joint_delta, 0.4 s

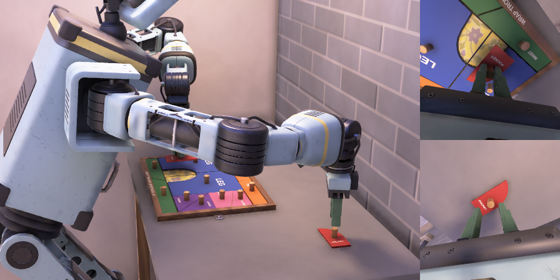R joints 111 58 -91 86 87 -82 -126, 552 -398 60, 1 0 -100, 43 90 1, 34. L joints 127 32 -112 138 -97 73 127, 312 115 71, 1 0 -100, -36 93 0, 14. Torso joints 400. Base. Camera -120 -1531 696, 29 90 -33, 95 -31 0

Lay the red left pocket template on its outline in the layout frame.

R513501484501507506500500 L475457475490458483543486 T499 B500500500
